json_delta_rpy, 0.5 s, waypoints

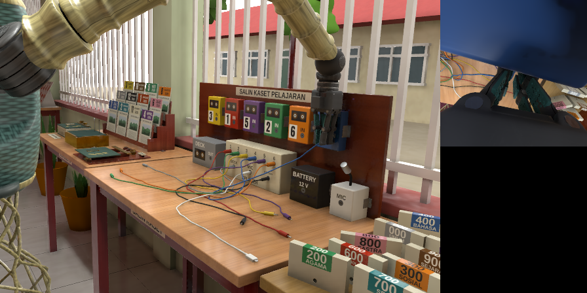R 809 -588 230, -1 1 -100, -25 -97 -1, 10. Base. Camera -324 -1123 425, 76 63 -18, 64 -76 3

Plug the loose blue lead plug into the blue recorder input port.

{"arm": {"position": {"x": 11.8, "y": -2.9, "z": -0.2}, "rotation": {"roll": 0.1, "pitch": 0.1, "yaw": 0.1}, "grip": 0.00}}
